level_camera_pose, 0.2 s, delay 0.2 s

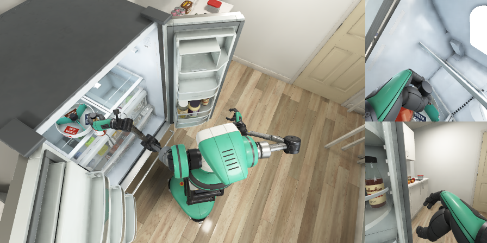R 443 1343 824, -51 66 56, 40 -39 83, 54, tips 15 12 124, 23 81 125, 7 81 126, -10 40 66, -22 39 60. L -468 931 547, -69 20 70, 72 8 68, 0, tips 15 -39 122, 23 -51 124, 6 -43 121, -10 -43 56, -22 -42 51. Base. Camera 1615, 4 87 49, 100 -4 0
R611836456449566556540461583054t500500500i500500500m500500500r500500500l500500500 L383733387431520570572508568000t500500500i500500500m500500500r500500500l500500500 B500500500

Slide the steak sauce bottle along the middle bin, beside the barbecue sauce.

R598822461439541568557464574054 L364727372430524567570505572000t499478490i499509497m498509494l501501501
